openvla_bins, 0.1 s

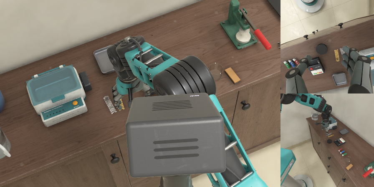R -24 17 1303, 7 53 84, -99 16 -2, 71, tips 0 -45 122, 19 41 123, 0 41 123, -19 41 123. Camera 1244, -8 -53 -85

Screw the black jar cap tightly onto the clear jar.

133 129 146 126 121 116 149 128 118 127 128 135 128 128 135 128 128 135 128
